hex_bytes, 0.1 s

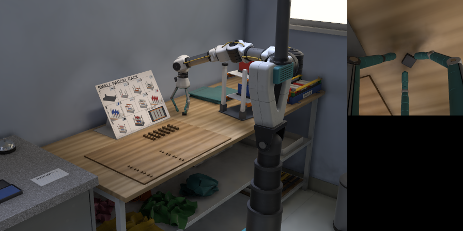R 51 914 2492, 0 100 0, 100 0 0, 45, tips 0 -29 199, 25 15 199, -25 14 199. Base. Camera 945, 0 36 93, 100 0 0

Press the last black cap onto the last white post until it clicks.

8027FE826800800800BE4800800800800800800800800800800800800
